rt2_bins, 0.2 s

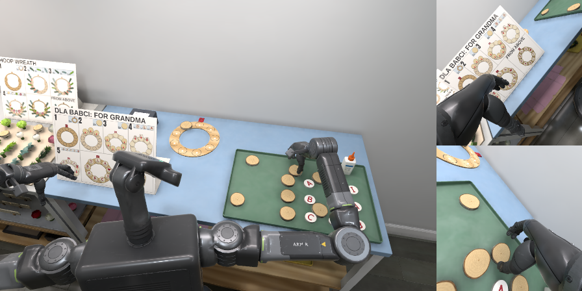R 436 -548 50, 0 0 -100, 100 5 0, 64, tips 15 7 125, 24 87 125, 7 86 126, -10 40 66, -21 39 59. L 339 308 146, 3 -3 -100, -79 61 -4, 96, tips 15 12 123, 21 -106 124, 4 -106 125, -13 -107 122, -28 -104 102. Base. Camera -246 -168 880, 70 -7 -71, -11 -99 -1

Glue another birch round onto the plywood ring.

0 125 124 127 128 128 128 84 128 128 128 128 128 128 128 128 128 128 128 128 128 128 128 128 128 128 128 128 128 0 128 128 128 128 128 128 128 128 128 128 128 128 128 128 128 128 128 128
